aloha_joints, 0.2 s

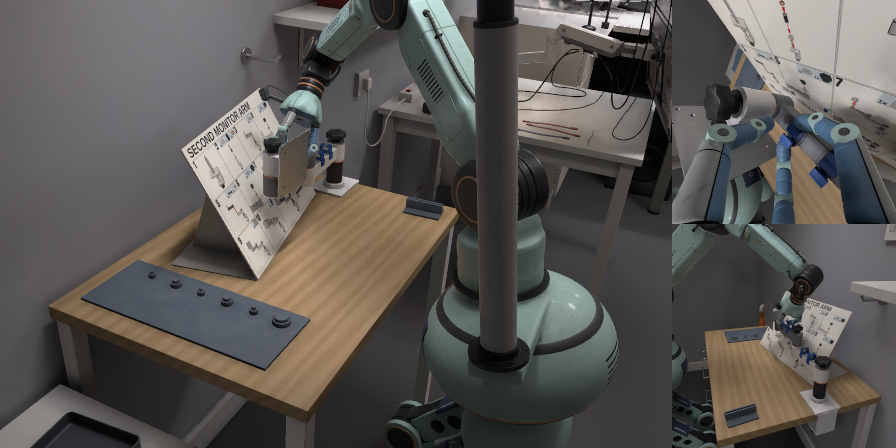R joints 32 32 87 39 84 40, 447 -125 971, -2 68 -73, 3 -73 -68, 27, tips 0 -21 147, 21 10 146, -17 10 146. Torso joints 225. Base. Camera -214 1012 1529, 37 -79 -48, -89 -45 5
[0.565, 0.551, 1.510, 0.685, 1.473, 0.690, 0.19, 0.000, -0.021, 0.147, 0.021, 0.010, 0.146, -0.017, 0.010, 0.146, 0.225, 0.000, 0.000, 0.000]

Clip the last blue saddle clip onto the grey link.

[0.566, 0.546, 1.516, 0.681, 1.476, 0.687, 0.09, 0.000, -0.022, 0.147, 0.005, 0.007, 0.141, -0.007, 0.007, 0.142, 0.225, 0.000, 0.000, 0.000]
